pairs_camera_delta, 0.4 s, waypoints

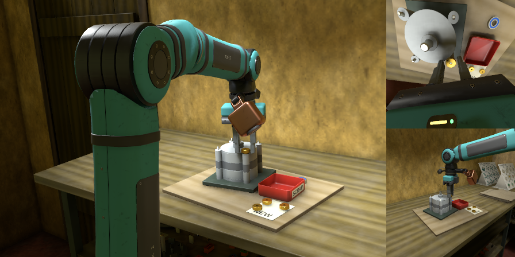R 140 53 1237, 7 96 26, 96 0 -28, 31. Camera 509, -7 -96 -26

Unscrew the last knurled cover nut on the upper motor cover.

position x=+0 y=-1 z=+0 rotation rx=-1.4 ry=-18.5 rz=-5.0 grip=-31
